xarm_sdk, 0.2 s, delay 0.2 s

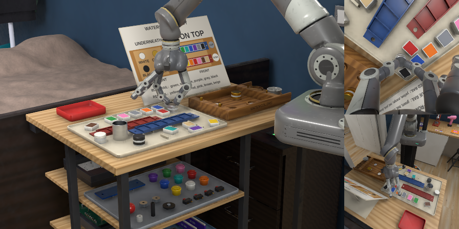R 645 -70 53, 0 0 -100, 91 41 0, 11, tips 0 -18 176, 30 124 157, 0 16 178, -30 119 162. Camera -444 1458 639, 55 -77 -33, -82 -58 -1
arm.set_servo_cartesian([645.5, -69.8, 52.6, -179.9, 0.0, 114.0])
arm.set_gripper_position(62)
arm.move_thumb(0.0, -18.3, 176.1)
arm.move_index(30.3, 124.2, 157.1)
arm.move_middle(0.0, 16.0, 178.0)
arm.move_ring(-30.3, 119.1, 161.9)

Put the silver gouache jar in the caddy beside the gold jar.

arm.set_servo_cartesian([645.3, -69.9, 52.2, -179.9, 0.0, 114.0])
arm.set_gripper_position(0)
arm.move_thumb(0.0, -14.9, 174.6)
arm.move_index(30.3, 118.1, 162.1)
arm.move_middle(0.0, 12.1, 176.7)
arm.move_ring(-30.3, 120.3, 160.2)
